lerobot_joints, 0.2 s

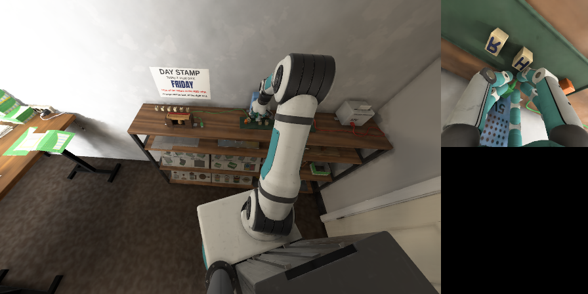R joints 25 30 100 2 34 -76, 616 -254 30, 25 -10 -96, 63 77 8, 22, tips 0 -19 147, 19 -6 147, 11 15 147, -10 16 147, -18 -8 147. Torso joints 627. Base. Camera 11 166 683, 55 -16 -82, -28 -96 0
{"j1.pos": 24.9, "j2.pos": 29.5, "j3.pos": 100.5, "j4.pos": 1.5, "j5.pos": 34.2, "j6.pos": -76.4, "grip.pos": 14, "thumb_x.pos": 0.0, "thumb_y.pos": -18.7, "thumb_z.pos": 147.1, "index_x.pos": 18.9, "index_y.pos": -5.7, "index_z.pos": 147.2, "middle_x.pos": 10.7, "middle_y.pos": 14.9, "middle_z.pos": 146.9, "ring_x.pos": -10.1, "ring_y.pos": 16.5, "ring_z.pos": 146.8, "little_x.pos": -17.5, "little_y.pos": -7.7, "little_z.pos": 146.7, "t1.pos": 627.4, "forward.pos": 0.0, "left.pos": 0.0, "turn_left.pos": 0.0}

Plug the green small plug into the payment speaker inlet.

{"j1.pos": 25.0, "j2.pos": 29.3, "j3.pos": 100.5, "j4.pos": 2.0, "j5.pos": 33.4, "j6.pos": -76.9, "grip.pos": 14, "thumb_x.pos": 0.0, "thumb_y.pos": -18.8, "thumb_z.pos": 147.1, "index_x.pos": 15.9, "index_y.pos": -4.8, "index_z.pos": 146.2, "middle_x.pos": 11.0, "middle_y.pos": 15.4, "middle_z.pos": 147.1, "ring_x.pos": -17.1, "ring_y.pos": -14.5, "ring_z.pos": 132.8, "little_x.pos": -5.1, "little_y.pos": 21.0, "little_z.pos": 132.4, "t1.pos": 627.6, "forward.pos": 0.1, "left.pos": -0.2, "turn_left.pos": 0.0}
